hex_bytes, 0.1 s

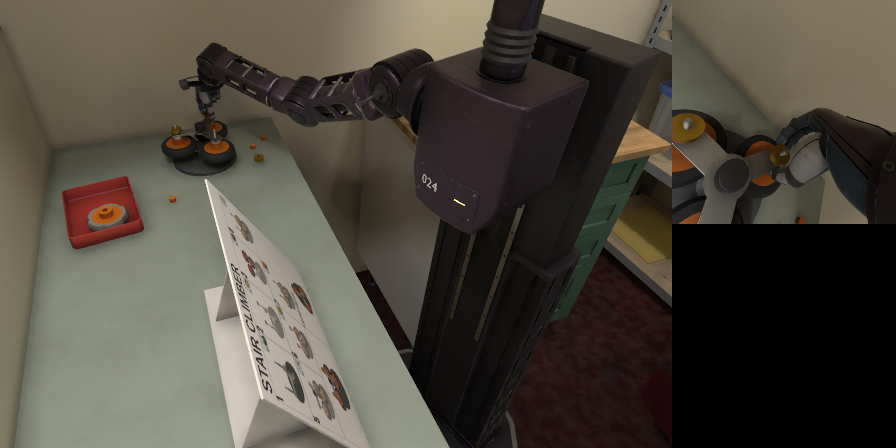R -329 640 1194, 1 100 -1, -47 1 88, 27, tips 10 20 104, 20 59 105, 5 59 105, -8 34 51, -18 33 46. Base. Camera 746, 2 65 76, 100 -2 0

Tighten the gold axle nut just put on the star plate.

7F380A8067F47FF55FC41800800800800800800800800800800800800800800800800800800
